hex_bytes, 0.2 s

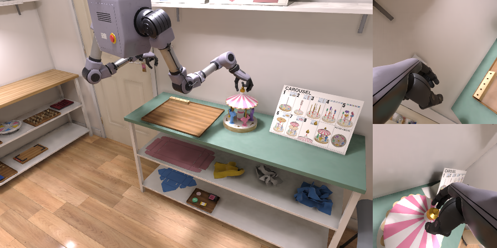R 323 633 1425, 0 100 -1, 100 0 -6, 44, tips 15 17 124, 23 76 126, 5 76 125, -11 41 66, -27 38 59. L -260 580 1776, 17 92 34, -75 35 -56, 25, tips 15 -27 124, 22 -67 125, 5 -67 125, -11 -40 66, -27 -37 59. Base. Camera 885, -2 52 85, 100 4 0

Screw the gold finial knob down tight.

8007FF7018018017E586B80080080080081780080081B800800800800800800800800800800800800800BD8800800800800800800800800800800800800800800800800800800
